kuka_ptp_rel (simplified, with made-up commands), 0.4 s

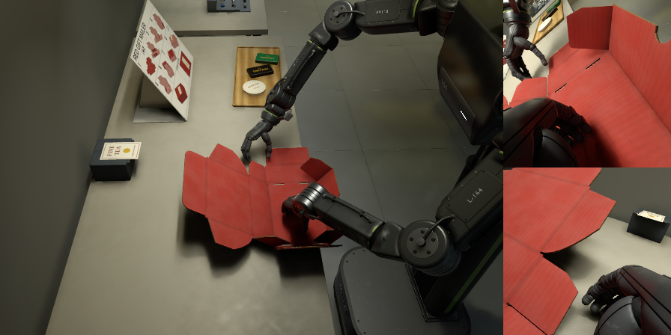R joints 69 40 -125 66 36 13 90, 554 -212 27, -8 49 -87, 98 20 2, 50, tips 13 8 104, 18 70 105, 3 71 106, -10 71 102, -23 73 92. L joints 44 28 -77 81 69 -46 -33, 456 41 18, -2 9 -100, -21 97 9, 59, tips 13 -3 104, 18 -76 105, 3 -73 105, -10 -76 102, -24 -77 91. Torso joints 821. Base. Camera 643 766 991, -5 -69 -72, -100 6 1

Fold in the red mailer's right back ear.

R: PTP_REL {A1 2.04, A2 3.08, A3 -0.18, A4 7.14, A5 0.38, A6 1.07, A7 -0.87}
R: GRIP(49.3)
L: PTP_REL {A1 0.01, A2 -0.04, A3 -0.01, A4 0.00, A5 -0.06, A6 -0.02, A7 0.06}
L: GRIP(63.1)
L: SET_index({index_x -1.1, index_y 0.8, index_z -0.3})
L: SET_middle({middle_x 0.1, middle_y -1.1, middle_z 0.0})
